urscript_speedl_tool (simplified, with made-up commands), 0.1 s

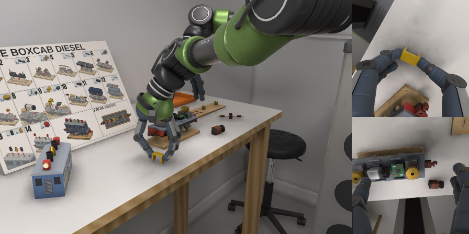R 31 245 902, 0 100 0, 64 0 77, 126, tips 0 -75 145, 12 74 147, -12 74 147. L -38 326 709, 7 100 -3, -99 7 10, 25, tips 0 18 145, 12 -20 150, -12 -28 147. Base. Camera 351, 1 31 95, 100 -2 0

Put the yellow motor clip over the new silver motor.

right: speedl(in_tool([0.000, 0.000, 0.000, 0.00, 0.00, 0.00]), a=5)
right: rq_move(0)
right: set_thumb([0.000, 0.000, 0.000])
right: set_index([0.000, 0.000, 0.000])
right: set_middle([0.000, 0.000, 0.000])
left: speedl(in_tool([0.001, -0.006, -0.067, 0.00, 0.00, 0.00]), a=5)
left: rq_move(235)
left: set_thumb([0.000, 0.000, 0.000])
left: set_index([0.000, 0.000, 0.000])
left: set_middle([0.000, 0.000, 0.000])
set_base([0.000, 0.000, 0.00])
